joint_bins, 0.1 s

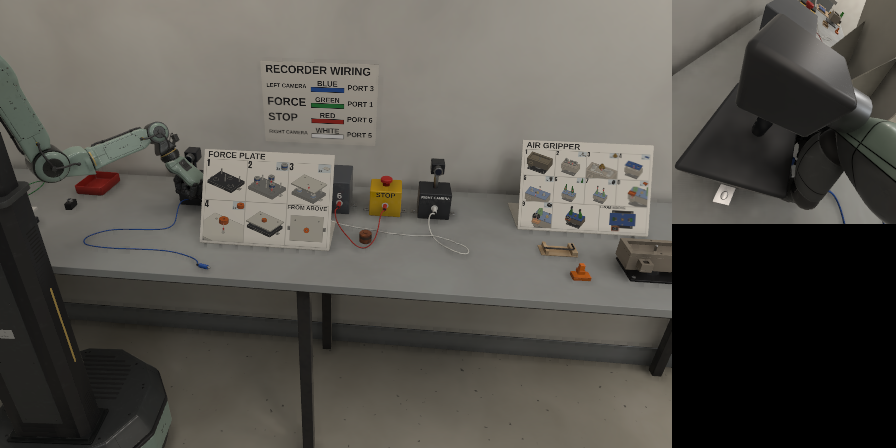R joints 45 7 91 -22 -83 62, 391 -385 859, 10 17 -98, -26 -95 -19, 10, tips 19 35 128, 24 76 130, 8 54 79, -13 50 71. Torso joints 783. Base. Camera -1242 -957 1720, 86 3 -51, 3 -100 0

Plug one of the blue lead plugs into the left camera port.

129 127 132 129 126 125 38 129 128 128 128 127 129 128 128 130 128 127 130 128 128 128 128
